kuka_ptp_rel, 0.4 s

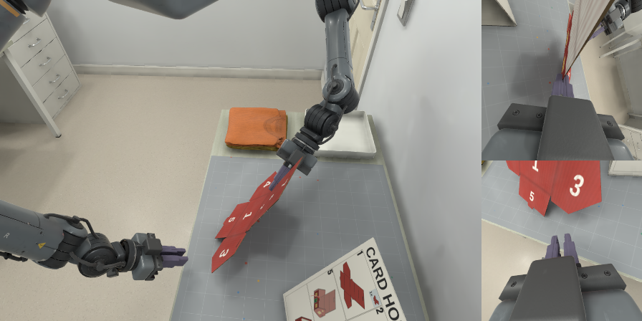R joints -12 61 -80 86 23 19 25, 109 -284 69, 39 62 -68, 85 -53 0, 13. L joints 19 34 -74 93 -39 -2 39, 222 -22 149, -19 -76 -62, -92 -9 39, 1. Torso joints 653. Base. Camera 452 -460 781, -41 54 -73, 82 57 -4

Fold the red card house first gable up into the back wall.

R: PTP_REL {A1 13.72, A2 -0.57, A3 -1.53, A4 -7.18, A5 -17.48, A6 7.31, A7 -4.78}
L: PTP_REL {A1 -0.24, A2 0.26, A3 -1.83, A4 0.23, A5 4.47, A6 -3.06, A7 -8.76}
L: GRIP(0.0)
